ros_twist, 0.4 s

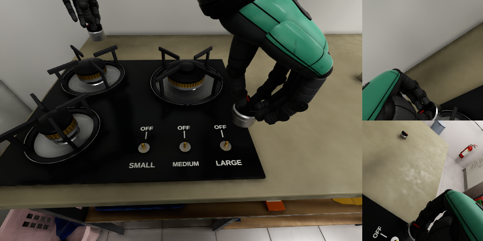R 402 -104 133, 0 -1 -100, 0 -100 1, 7, tips 15 37 124, 20 58 126, 5 59 125, -12 54 122, -28 56 109. L 691 205 130, 0 0 -100, -99 -14 0, 7, tips 15 -34 124, 20 -56 124, 4 -55 125, -12 -51 121, -27 -53 109. Base. Camera 239 -3 287, 64 -2 -77, -2 -100 1

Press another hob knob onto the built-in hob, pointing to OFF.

right_twist: {linear: {x: 0.000, y: 0.000, z: 0.000}, angular: {x: 0.00, y: 0.00, z: 0.00}}
right_gripper: {position: 0.000}
right_thumb: {thumb_x: 0.000, thumb_y: 0.000, thumb_z: 0.000}
right_index: {index_x: 0.000, index_y: 0.000, index_z: 0.000}
right_middle: {middle_x: 0.000, middle_y: 0.000, middle_z: 0.000}
right_ring: {ring_x: 0.000, ring_y: 0.000, ring_z: 0.000}
right_little: {little_x: 0.000, little_y: 0.000, little_z: 0.000}
left_twist: {linear: {x: 0.000, y: 0.000, z: 0.000}, angular: {x: 0.00, y: 0.00, z: 0.00}}
left_gripper: {position: 0.000}
left_thumb: {thumb_x: 0.000, thumb_y: 0.000, thumb_z: 0.000}
left_index: {index_x: 0.000, index_y: 0.000, index_z: 0.000}
left_middle: {middle_x: 0.000, middle_y: 0.000, middle_z: 0.000}
left_ring: {ring_x: 0.000, ring_y: 0.000, ring_z: 0.000}
left_little: {little_x: 0.000, little_y: 0.000, little_z: 0.000}
cmd_vel: {linear: {x: 0.000, y: 0.000}, angular: {z: 0.001}}
